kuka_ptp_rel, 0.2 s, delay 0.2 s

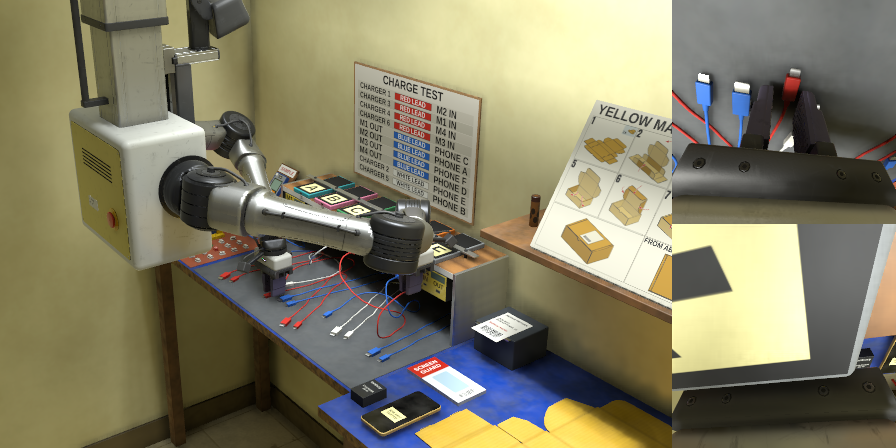R joints 81 60 -97 107 -99 77 48, 485 -324 950, 0 1 -100, 0 -100 0, 11. L joints 81 17 -120 116 -114 66 -71, 340 30 843, 0 0 -100, -4 100 0, 23. Torso joints 377. Camera -680 -1661 1854, 54 75 -39, 81 -58 0

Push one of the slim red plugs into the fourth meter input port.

R: PTP_REL {A1 -0.02, A2 -0.65, A3 0.18, A4 -1.47, A5 0.26, A6 0.00, A7 -0.85}
R: GRIP(0.0)
L: PTP_REL {A1 0.07, A2 0.03, A3 0.02, A4 -0.09, A5 0.08, A6 -0.03, A7 -0.14}
